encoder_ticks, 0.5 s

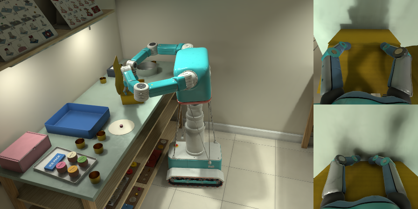R joints 88 38 -80 86 90 -82 -77, 508 -111 15, 1 0 -100, -79 61 -1, 24, tips 0 -25 122, 18 0 122, 0 12 121, -12 0 121. L joints 84 56 -64 104 -79 73 118, 477 116 123, 6 -40 -91, 60 74 -29, 89, tips 0 51 123, 52 0 124, 0 -51 123, -52 0 123. Torso joints 337. Base. Camera -28 1883 1084, 15 -84 -52, -99 -13 -8
3048,2477,1143,3024,3070,1115,1172,24,0,-25,122,18,0,122,0,12,121,-12,0,121,2999,2686,1325,3227,1149,2874,3390,89,0,51,123,52,0,124,0,-51,123,-52,0,123,337,0,0,2048

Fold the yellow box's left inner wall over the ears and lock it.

3040,2476,1140,3023,3068,1122,1170,24,0,-25,122,16,0,121,0,12,121,-11,0,121,2932,2861,1390,3276,1241,2893,3263,90,0,51,123,49,0,123,0,-52,123,-52,0,123,337,0,0,2048
